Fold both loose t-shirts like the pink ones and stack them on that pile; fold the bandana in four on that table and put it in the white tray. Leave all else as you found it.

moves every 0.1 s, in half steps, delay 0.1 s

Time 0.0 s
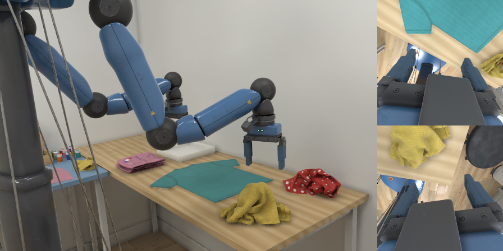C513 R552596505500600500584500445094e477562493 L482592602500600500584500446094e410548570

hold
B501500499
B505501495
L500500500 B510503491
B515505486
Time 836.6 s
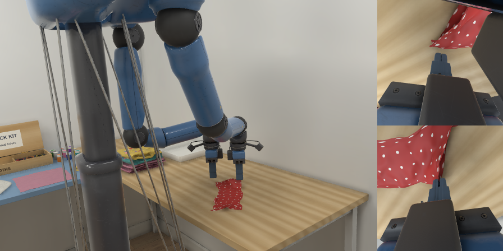C513 R544641598500600503510497599002e514563524 L517640606500600503489503401000e444579571

R500502500499500503500 L502500499500500500508
R501508502499500505500 L504502500497500499518
R503512505498500508500 L507504500496500500500
R501514506499500510500 L510506501496500500523
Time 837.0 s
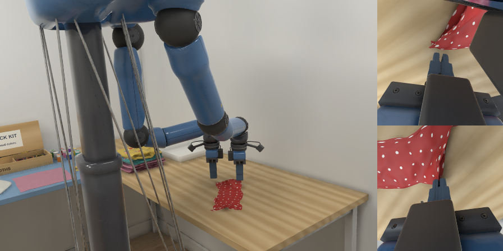C513 R544642598497600503511498599002e515561525 L518640606500600502489502401012e445579571

R500510504499500510500 L507508500496500500500
R498506501497500511500 L503510501496502500500
L502512499
L499512498
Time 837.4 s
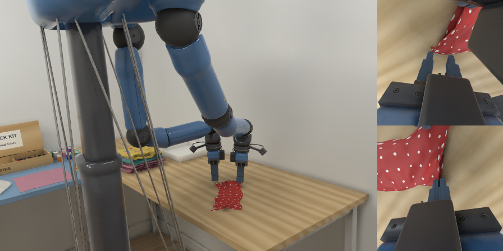C513 R544644599490599501511500599002e519557530 L519642606500600499489499401028e447579572

L499512498
L500514500
L500512500
L500510500
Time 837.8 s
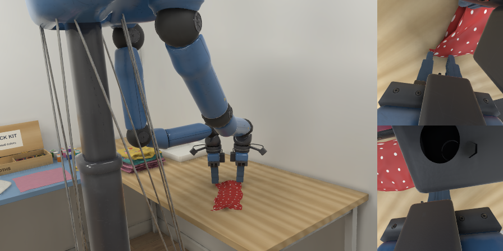C513 R544644599490599501511500599002e519556530 L519645606500600499489499401028e447579572

L500508500
L500506500
hold
hold
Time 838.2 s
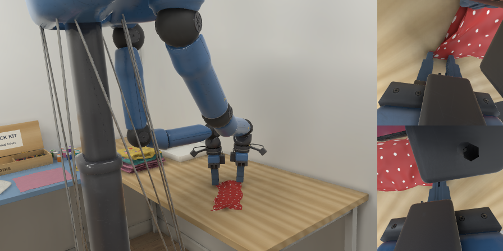C513 R544644599490599501511500599002e519556530 L519647606500600499489499401028e448579572

hold
L500502500
L500508500
hold
hold
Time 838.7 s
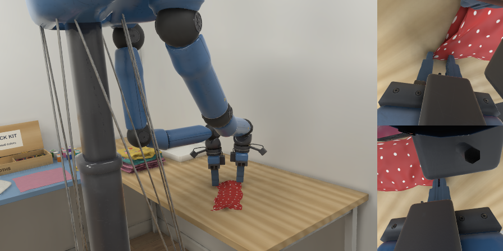C513 R544644599490599501511500599002e519556530 L519648606500600499489499401028e448579572

L500502500
hold
L500504500
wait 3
L499504498498500501490
L498506497498500501490
L498506497
L499506494500500500500
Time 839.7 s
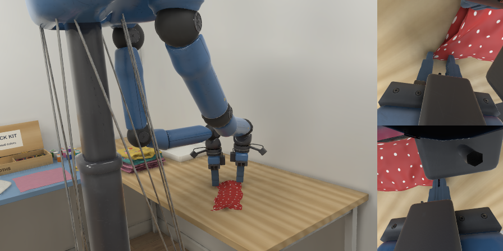C513 R544644599490599501511500599002e519556530 L519648606500600499489499401028e448579572

L499504494
L497506495498500501491
L499506494498500501491
L498506492500500500497
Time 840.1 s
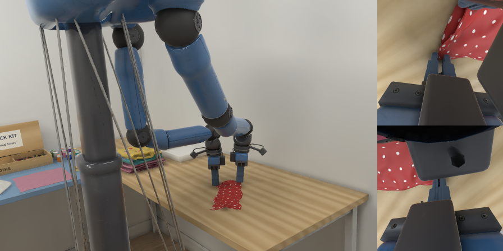C513 R544644599490599501511500599002e519556530 L519648605500600499489499401009e447579572

L496506493500500500495
L497506495
L497506495
hold
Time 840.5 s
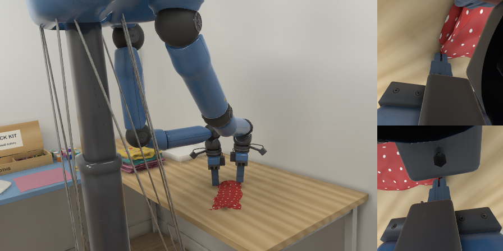C513 R544644599490599501511500599002e519556530 L519648604501600499489499401002e447579572

L498508497
hold
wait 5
R501498502501500497500 L496498498
R501494502502502496500 L495488496502500499500
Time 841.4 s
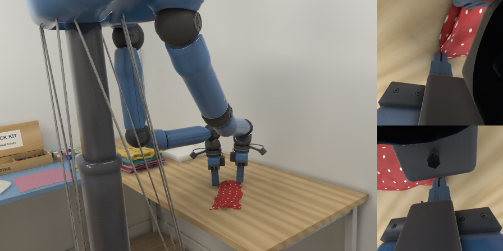C513 R544644599490599501511500599002e519556530 L519648604501600499489499401002e447579572

R501488502503502494500 L497474495505500497500
R501482502503500494500 L497464490505500497500
R500478496504500495500 L495462484505500497500
R498474489 L494464482505500497500
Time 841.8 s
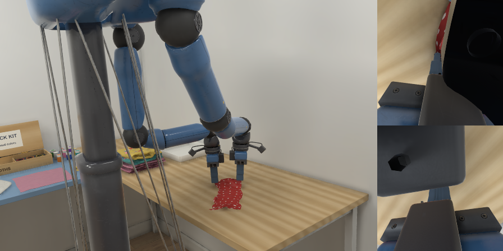C513 R544641599494600503511498599002e517559527 L518643603502600501489502401002e443579570

R497472479503500498500 L496468477
R498468473504500500500 L498470473503500501500
R498470469504500500500 L497472472504500500500
R497474467 L496474470504500500500
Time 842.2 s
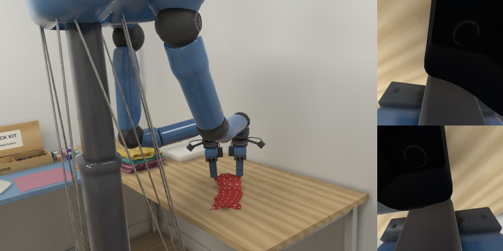C513 R544635595496600506511494599002e514565519 L517636598503600505489505401002e440579569

R496478465503500501500 L495476468504500500500
R496480465504500500500 L496480465
R497482464 L495484464503500501500
R496486463503500501500 L495484464503500501500
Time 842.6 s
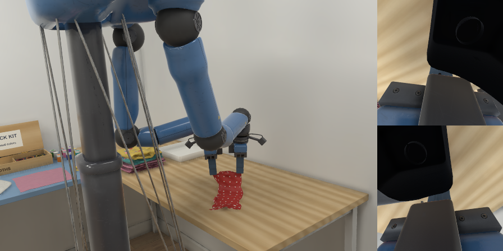C513 R543629588496599510511491599002e511571510 L516630591504600508489508401002e436579570

R496490463503500501500 L494488462503500498500
R496492463504500500500 L494492462
R494492462 L494494462503500501500
R495494461502500499500 L495494461503500501500
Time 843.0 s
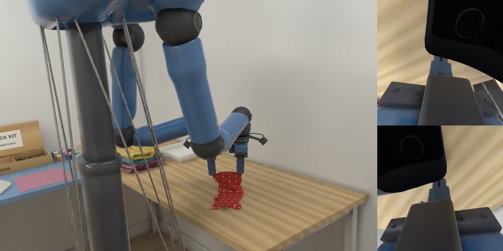C513 R543627579496599512511488599002e508574501 L515628582504599511489511401002e433578571

R495496461504500500500 L495494461504500500500
R495498461 L494498459
R495500461502500499500 L494500459502500499500
R496502463502500499500 L494502462503500501500
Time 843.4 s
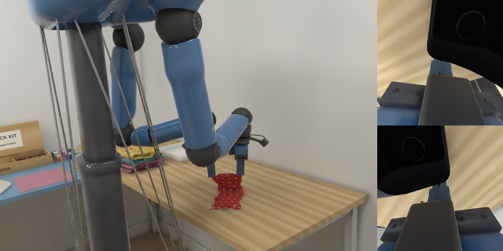C513 R542626572496599515511486598002e505577493 L514627575504599514489514402002e432578573

R497506467504500500500 L494504466503500501500
R497506472 L496506470502500499500
R497506476 L498506478
R498504485 L498504485
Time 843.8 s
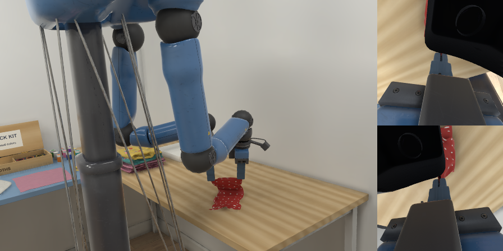C513 R541627563497598517511483598002e501578485 L513628566505599516489516402002e433578575

L499502494500500500500
L499500498
R500500500
hold
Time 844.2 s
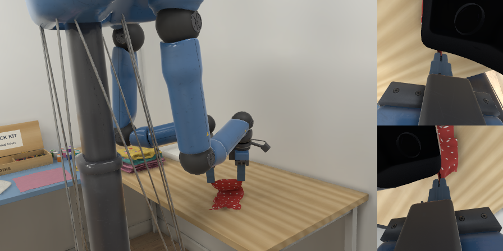C513 R541627561497598517511483598002e500579484 L512628564505599516489516402002e433578576

R500500500502500499500
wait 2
R500498500
hold
R500502496 L500502496502502499500
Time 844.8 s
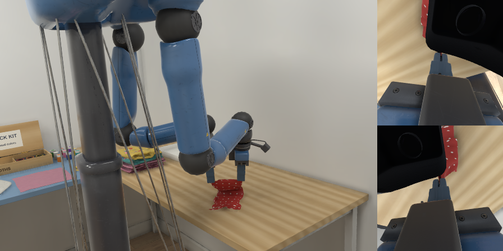C513 R541627561497598518511483598002e500579483 L512628564505599516489516402002e433578576

R496506489501500502500 L498504489
R493510481504500502500 L497506483503500498500
R492514475504498502500 L497510476502500496500
R492516470504498502500 L497514472502502496500
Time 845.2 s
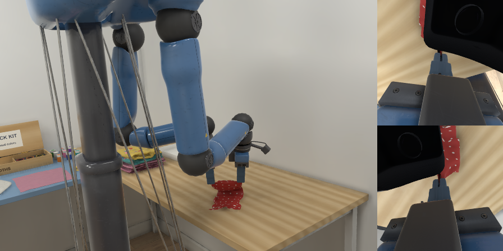C513 R540629559496598519511481598002e498579481 L512629562506598518489518402002e433578576

R492520470505498504500 L497516472504502495500
R493520472 L498518473
R495522473 L497522472
R496524474 L498524473
